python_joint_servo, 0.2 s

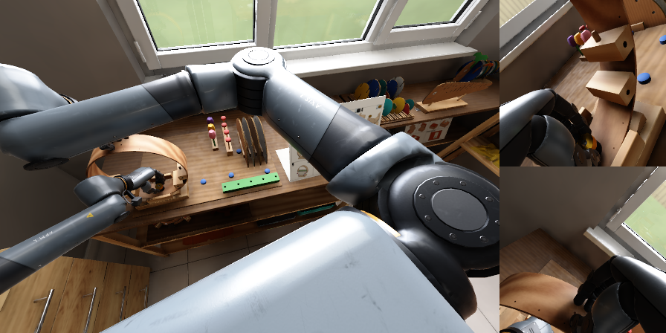R joints 94 14 -74 90 57 -97 103, 540 177 329, 1 1 -100, 98 -19 1, 12, tips 18 34 122, 25 62 124, 6 63 124, -14 65 121. L joints 38 69 -70 112 38 -28 36, 546 172 67, 6 -5 -100, -80 60 -8, 17, tips 21 -30 123, 25 -65 124, 6 -61 122, -13 -42 57. Torso joints 654. Base. Head -25 56. Camera 111 -30 658, 51 -24 -83, -42 -91 0
right.servo_j([1.642, 0.251, -1.296, 1.562, 0.991, -1.691, 1.793])
right.gripper.move(0.012)
right.move_thumb(0.018, 0.034, 0.122)
right.move_index(0.025, 0.062, 0.124)
right.move_middle(0.006, 0.063, 0.124)
right.move_ring(-0.014, 0.065, 0.121)
left.servo_j([0.663, 1.210, -1.230, 1.956, 0.671, -0.489, 0.626])
left.gripper.move(0.017)
left.move_thumb(0.021, -0.030, 0.123)
left.move_index(0.025, -0.065, 0.124)
left.move_middle(0.006, -0.061, 0.122)
left.move_ring(-0.013, -0.042, 0.057)
torso.move(0.654)
base.move(0.000, 0.000, 0.000)
head.move(-0.435, 0.974)

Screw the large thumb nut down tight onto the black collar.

right.servo_j([1.633, 0.244, -1.311, 1.551, 0.991, -1.681, 1.789])
right.gripper.move(0.018)
right.move_thumb(0.017, 0.030, 0.123)
right.move_index(0.025, 0.064, 0.125)
right.move_middle(0.006, 0.064, 0.124)
right.move_ring(-0.015, 0.065, 0.120)
left.servo_j([0.676, 1.207, -1.235, 1.944, 0.687, -0.481, 0.611])
left.gripper.move(0.002)
left.move_thumb(0.017, -0.060, 0.112)
left.move_index(0.024, -0.050, 0.119)
left.move_middle(0.006, -0.052, 0.119)
left.move_ring(-0.013, -0.043, 0.056)
